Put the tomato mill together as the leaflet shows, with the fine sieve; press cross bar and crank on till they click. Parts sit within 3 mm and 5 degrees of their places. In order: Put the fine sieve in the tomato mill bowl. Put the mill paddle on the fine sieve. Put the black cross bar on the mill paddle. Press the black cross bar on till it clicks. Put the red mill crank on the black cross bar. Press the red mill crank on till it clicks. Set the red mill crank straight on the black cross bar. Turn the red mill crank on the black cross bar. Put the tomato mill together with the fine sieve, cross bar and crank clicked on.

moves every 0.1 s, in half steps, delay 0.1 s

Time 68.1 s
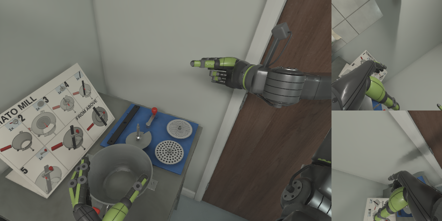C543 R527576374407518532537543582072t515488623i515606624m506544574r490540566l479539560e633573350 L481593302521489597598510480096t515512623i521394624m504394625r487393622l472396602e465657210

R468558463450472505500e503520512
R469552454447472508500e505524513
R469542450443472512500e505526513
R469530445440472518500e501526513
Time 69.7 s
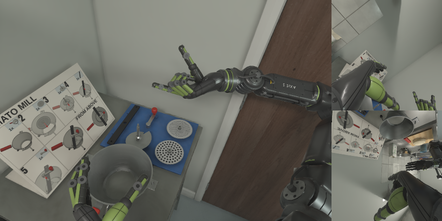C543 R507573373421448533440552439072t515488623i515606624m506544574r490540566l479539560e633597362 L481593302521489597598510480096t515512623i521394624m504394625r487393622l472396602e465657210

R509556612424538511500
R513580608425540503500e491530511
R517602598428540495500e488534512
R519616582431536488500e491534511
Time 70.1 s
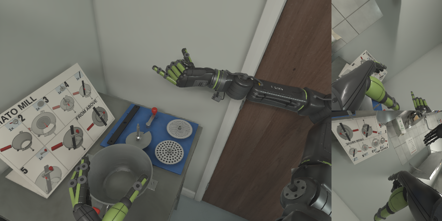C543 R510588399440476576420514442072t515488623i515606624m506544574r490540566l479539560e631604365 L481593302521489597598510480096t515512623i521394624m504394625r487393622l472396602e465657210

R525624565433534484500e492530509
R526628546436530481500e491524507
R529626530439526480500e492520508
R529618514441522479500
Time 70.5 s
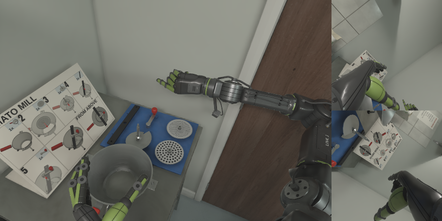C543 R515618414460524589409500459072t515488623i515606624m506544574r490540566l479539560e629609366 L481593302521489597598510480096t515512623i521394624m504394625r487393622l472396602e465657210

R529606504446516479500
R527598494448512480500
R525584487451510481500
R521572481456508486500
